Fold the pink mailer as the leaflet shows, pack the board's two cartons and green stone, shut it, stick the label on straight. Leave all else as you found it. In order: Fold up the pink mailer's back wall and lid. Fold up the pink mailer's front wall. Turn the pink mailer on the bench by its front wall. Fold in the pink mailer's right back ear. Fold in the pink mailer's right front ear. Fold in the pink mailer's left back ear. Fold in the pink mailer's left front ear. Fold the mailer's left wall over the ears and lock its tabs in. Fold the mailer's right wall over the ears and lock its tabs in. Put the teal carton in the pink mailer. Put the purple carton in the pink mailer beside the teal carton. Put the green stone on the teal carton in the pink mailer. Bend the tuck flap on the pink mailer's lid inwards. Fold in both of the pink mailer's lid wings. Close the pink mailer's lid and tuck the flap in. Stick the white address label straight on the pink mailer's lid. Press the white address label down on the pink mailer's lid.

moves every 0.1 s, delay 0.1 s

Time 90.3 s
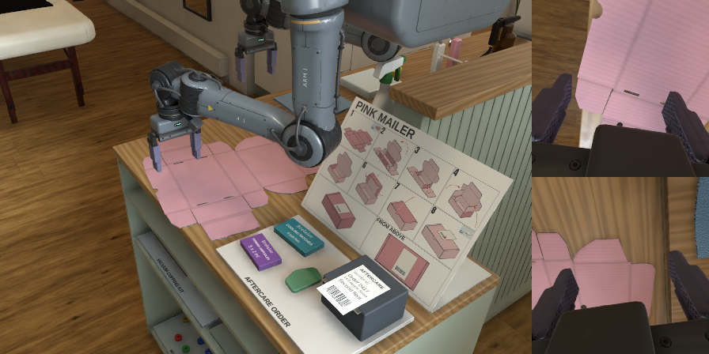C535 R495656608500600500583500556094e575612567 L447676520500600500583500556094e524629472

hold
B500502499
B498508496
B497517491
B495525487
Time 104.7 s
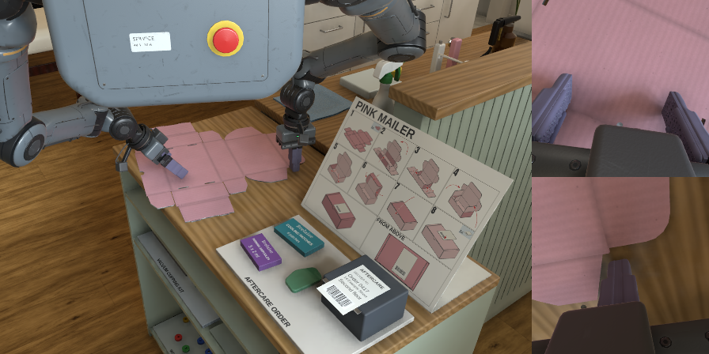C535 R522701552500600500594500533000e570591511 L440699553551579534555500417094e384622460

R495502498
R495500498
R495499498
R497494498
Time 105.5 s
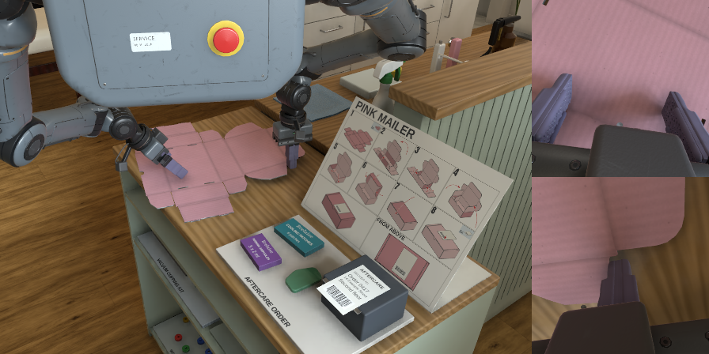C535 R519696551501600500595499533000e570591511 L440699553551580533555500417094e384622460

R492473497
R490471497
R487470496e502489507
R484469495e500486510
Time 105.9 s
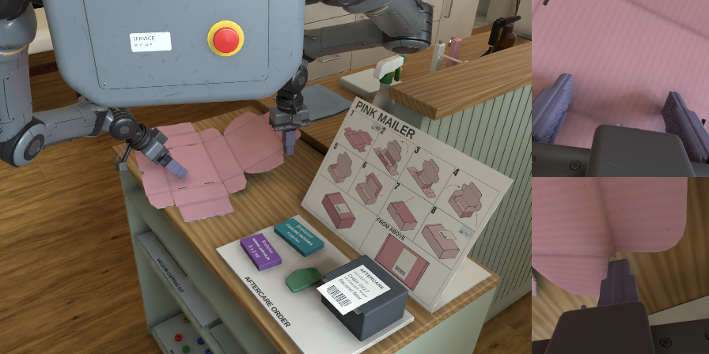C535 R516684549501600500595499533000e573587512 L440699553550580533555500417094e384622460

R485471495e499484511
R500488500e504488505
R517508506
R522523506
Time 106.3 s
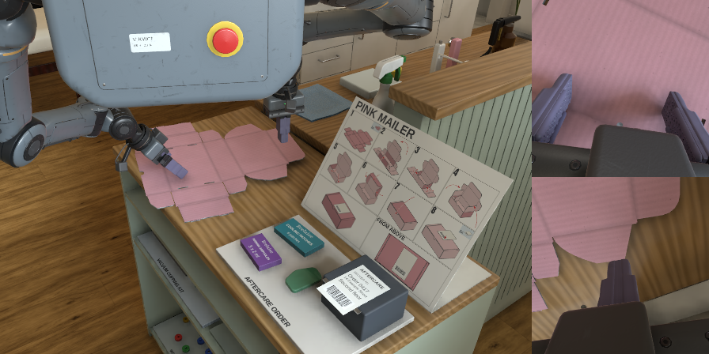C535 R514676549501600500594499533000e573582516 L440699553551580533555500417094e384622460

R517533505
R512537503
R508535503
R505522501
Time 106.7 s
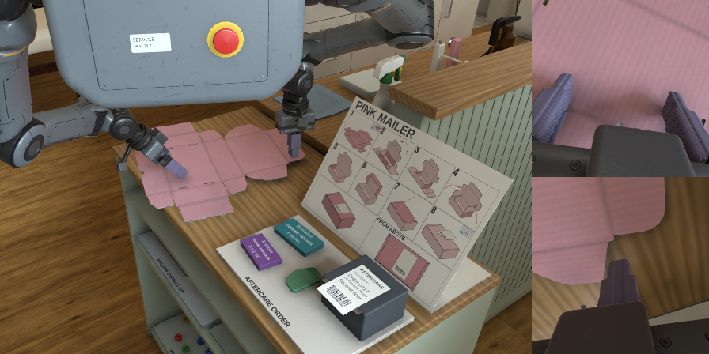C535 R521691551500600500594500533000e574585513 L440699553551580533555500417094e384622460

hold
hold
hold
R500509499
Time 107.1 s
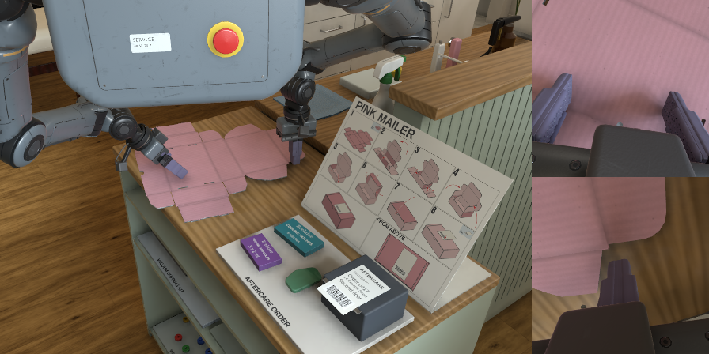C535 R522694551500600500594500533000e573588513 L440699553551580533555500417094e384622460

R498518499
R495518497
R494510497
R495497498
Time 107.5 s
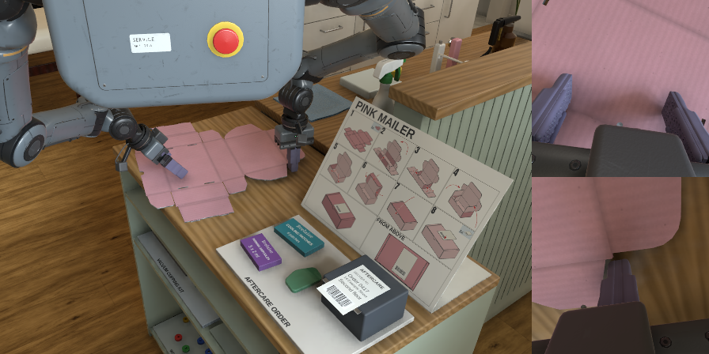C535 R520700551500600500594500533000e570590512 L440699553551580533555500417094e384622460

R497485499
R496478499502500501500
R494474499504500502500
R492470498505500502500
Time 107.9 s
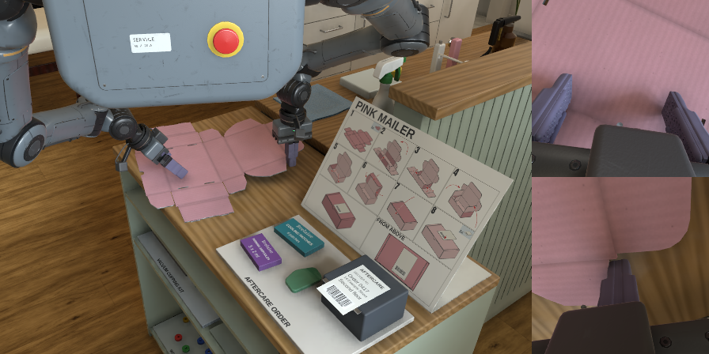C535 R519694550500600502594499533000e572589512 L440699553551580533555500417094e384622460

R489467497506500503500
R484464495507500503500
R478462494508500503500
R472464492509500504500
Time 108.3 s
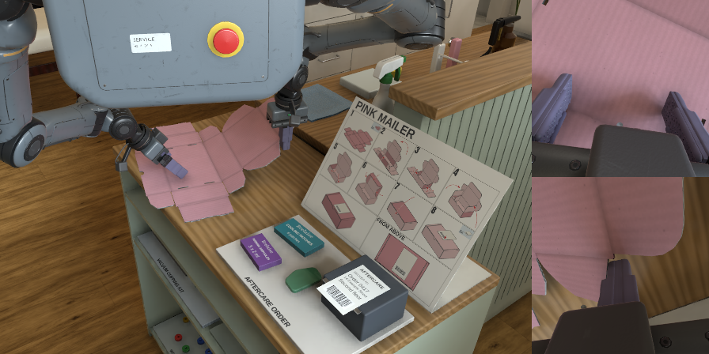C535 R513679548496599512595499533000e578584510 L440699553551580533555500417094e384622460

R468466491510500504500
R462470489511500504500
R457474488511500504500e483504511
R454480486509500504500
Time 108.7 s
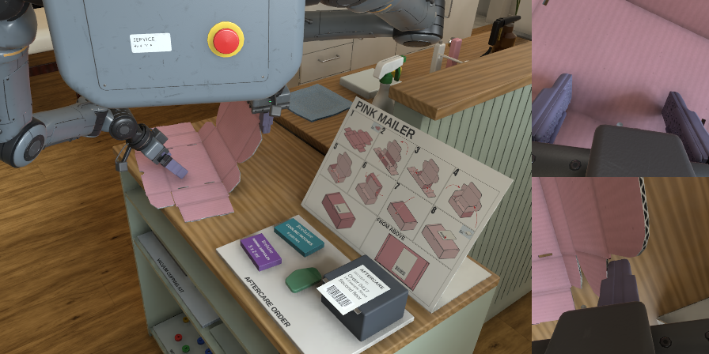C535 R499664544491596528595499532000e578584511 L440699553550580534556500417094e384622460

R452486485508500503500
R453492483505500502500e457511519
R455499483501499501500e453508518
R460516489497499501500e462512508
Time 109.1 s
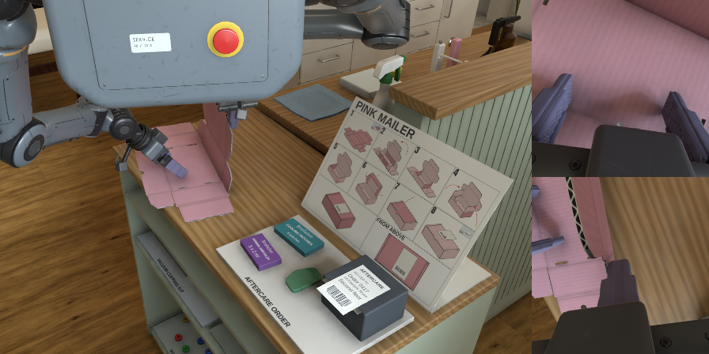C535 R478658538487592538595500532000e563588518 L440699553550580534556500417094e384622460

R466534495495499502500e476516498
R477543502494499503500e492515493
R486545506493499504500e500511492
R495543509494499505500e504508492
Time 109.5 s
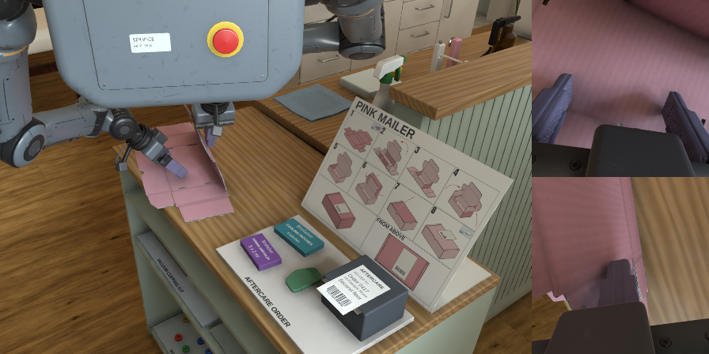C535 R465673537484594530594505533000e551593519 L440699553550580534556500417094e384622460

R500539509495499504500e504506494
R504531508496499502500
R504521506497499500500 L497503498
R504512504 L485492496
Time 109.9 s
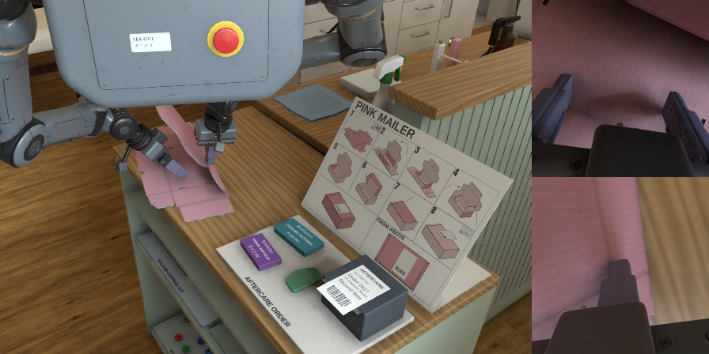C535 R465688541480595523593512534000e551596517 L440699553551579534556500417094e384622460

R501506500 L469481493
R497503498 L457480492500502500500
R497503498 L454488491500504500500
R496504498 L453493491500504500500
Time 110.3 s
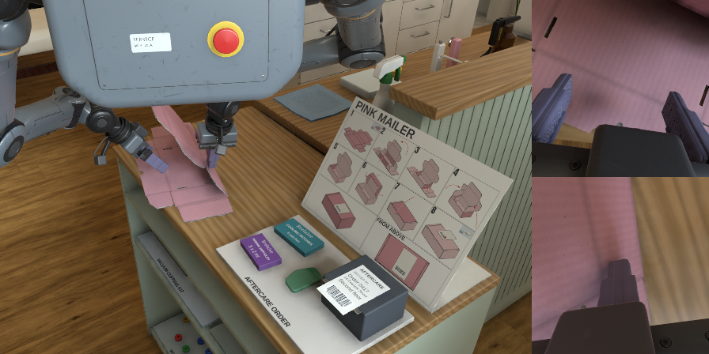C535 R465690541480596522593511534000e551597517 L426692550551580532554500416094e376620457

R495506497 L453494491500504500500
R494508497 L452494491500504500500
R494509497 L455495491500503500500
R494510497 L473497494
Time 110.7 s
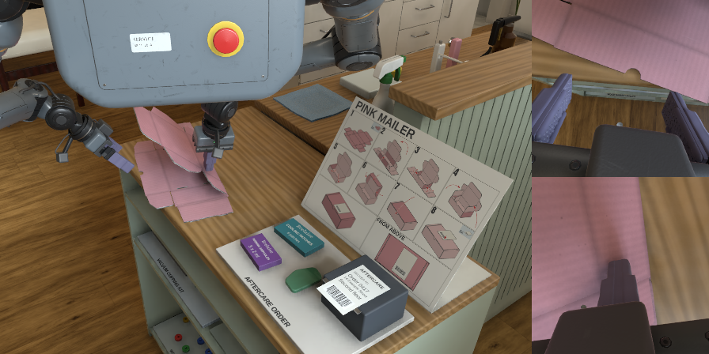C535 R463692541480595522593511534000e549598516 L405690546552580530549500413094e365615455

R494512497
R497511497
L500501499
hold
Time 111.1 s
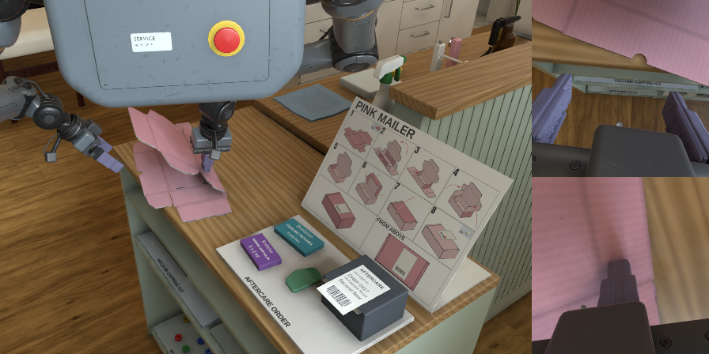C535 R462693540480595522593511534000e547599516 L401689545553580529548500413094e361613454

hold
hold
hold
L499500498
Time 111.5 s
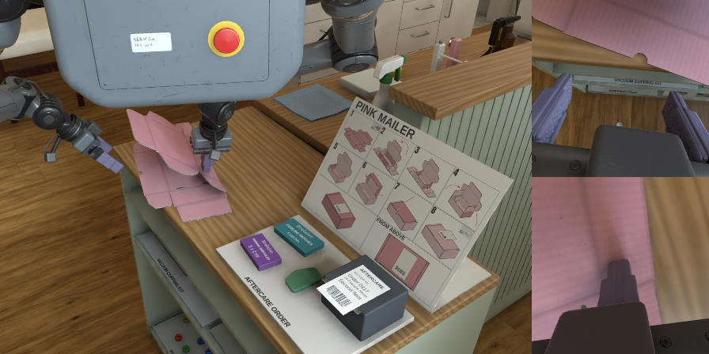C535 R462693540480595522593512534000e547599516 L401689545553580529548500413094e361613454

hold
hold
L498500499
hold
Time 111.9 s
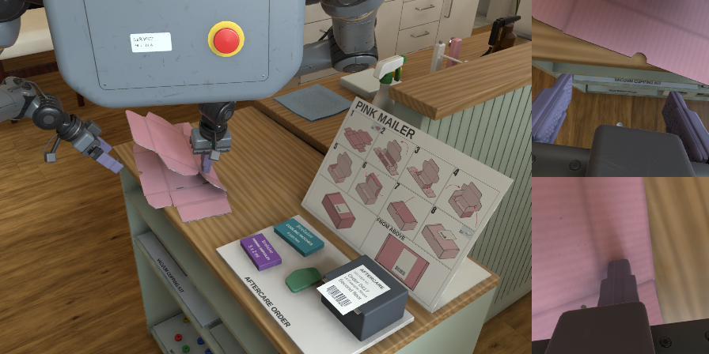C535 R462693540480595522593512534000e547599516 L401689545553580529549500413094e361613454

hold
R505501500 L500500499500500500460
R511493502 L500500499500502501460
R517489504 L500501500501507503460
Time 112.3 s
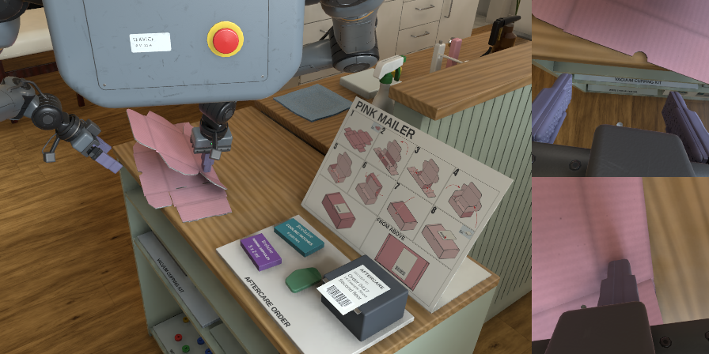C535 R462692541480595522593512534000e548599516 L400689545552580529548500412094e361613454

R523488506e521488502 L499501502503513506500
R533490507501500501500e531485499 L499500502504516508460
R543493503501501500500e540486493 L499500502504516508460
R540497484501505499500e535493487 L499501501503516508460
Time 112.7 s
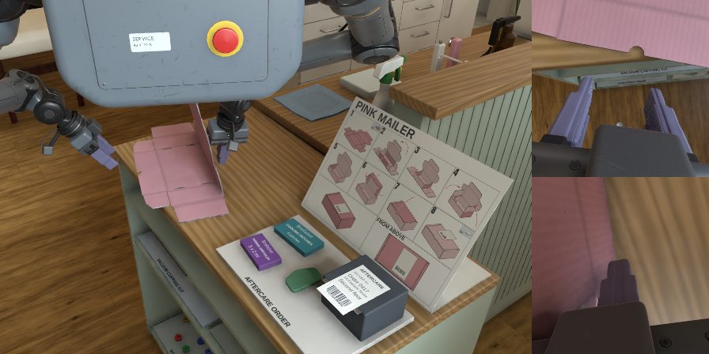C535 R475688543480595523593512534000e558594516 L400689546550584523530508405047e360611459

R527498465500509498500e525501484 L498500501504516509460
R517500454500511497500e515507484 L497500502504516509500
R512501454500512496500e506512486 L498501501503516508500
R502501462500514496500 L499501503504516508500
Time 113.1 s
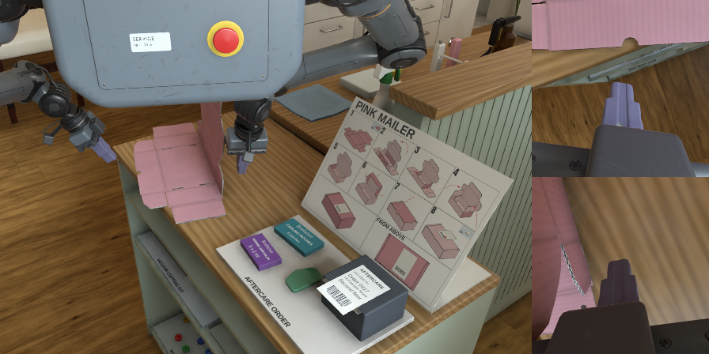C535 R487687527487596526597508521000e569594510 L399689546543589516504516401000e360608464

R489501472500517497500 L499501503504515508500
R479502481499518498500e467535482 L499500502504515508500
R474503489499518498500e460543471 L501501502503516508500
R472504493500517497500e454544463 L503501502503516508500
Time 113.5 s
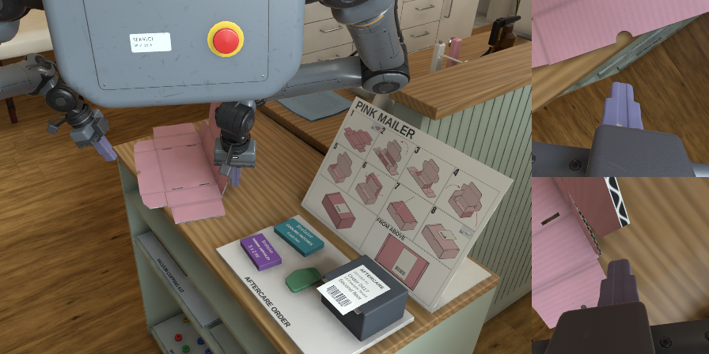C535 R481687516497596527600504495000e562605503 L399690547536593512478521405000e360606469

R471503497500517497500e449540458 L504501502502517507500
R473503502500518498500e450531460 L503502502501517507500
R477504507500518498500e455521468 L504502503501516507500
R482504511500518498500e466511479 L506502503501517507500
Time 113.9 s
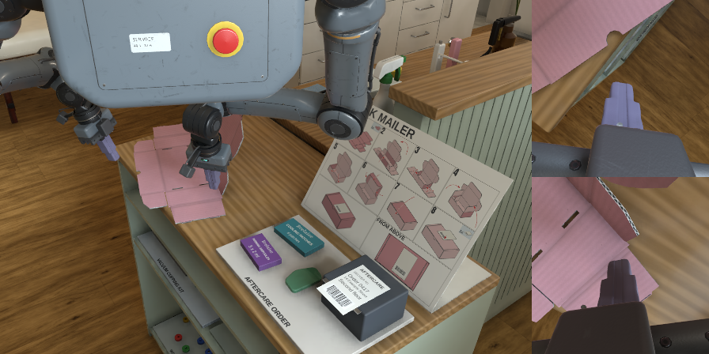C535 R469689516507596526595501469000e541622486 L400690548528596506452520414000e362604475

R486504516501518499500e478504491 L506502502501517507500
R490504523501518499500e485500502 L507502503501517507500
R493504528501517499500e487497508 L507503503500517507500
R492503529502517499500e488495512 L507503503500516507500
